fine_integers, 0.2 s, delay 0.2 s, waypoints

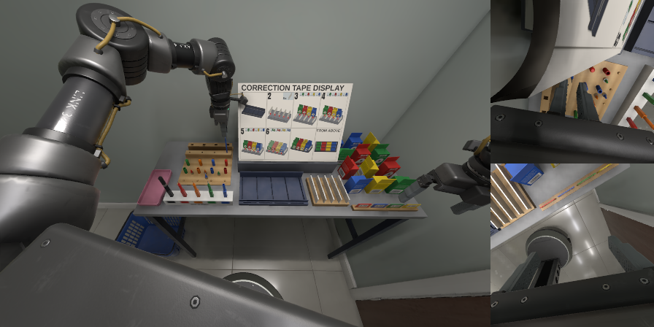R 445 -385 210, 0 0 -100, 0 -100 0, 110. L 632 255 160, 0 0 -100, -96 -27 0, 16. Camera 125 21 597, 63 18 -76, 27 -96 0
44520,-38540,21029,31416,-9,0,11000,63204,25518,15971,24973,-19035,-6,1611

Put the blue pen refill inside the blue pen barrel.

44482,-38540,21038,31413,-22,-1,11000,63219,25563,13707,24902,-19055,42,1611
